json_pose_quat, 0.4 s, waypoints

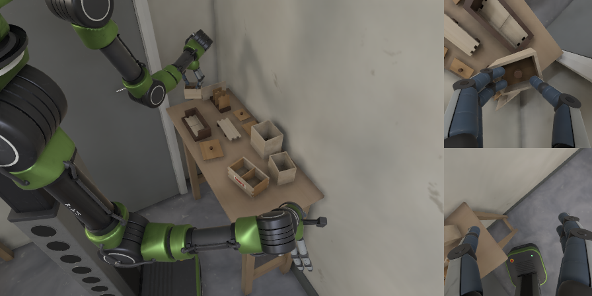R 590 -215 233, 42 0 -91, -23 -97 -11, 126, tips 0 -75 146, 12 74 147, -12 74 147. L 310 634 188, 0 1 -100, -86 52 1, 39, tips 0 28 145, 12 -30 147, -12 -25 146. Base. Camera 360 -572 1005, 4 68 -73, 99 -10 -4
{"right": {"position": [0.590, -0.215, 0.233], "rotation": [0.027, -0.969, 0.125, -0.213], "gripper": 0.126, "thumb": [0.000, -0.075, 0.146], "index": [0.012, 0.074, 0.147], "middle": [-0.012, 0.074, 0.147]}, "left": {"position": [0.310, 0.634, 0.188], "rotation": [0.002, -0.491, 0.871, 0.004], "gripper": 0.039, "thumb": [0.000, 0.028, 0.145], "index": [0.012, -0.030, 0.147], "middle": [-0.012, -0.025, 0.146]}, "base": [0.000, 0.000, 0.000]}

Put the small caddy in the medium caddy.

{"right": {"position": [0.591, -0.216, 0.233], "rotation": [0.030, -0.968, 0.126, -0.213]}, "left": {"position": [0.382, 0.546, 0.188], "rotation": [0.001, -0.384, 0.924, 0.003], "gripper": 0.084, "thumb": [0.000, 0.053, 0.146], "index": [0.012, -0.040, 0.148], "middle": [-0.012, -0.055, 0.147]}}
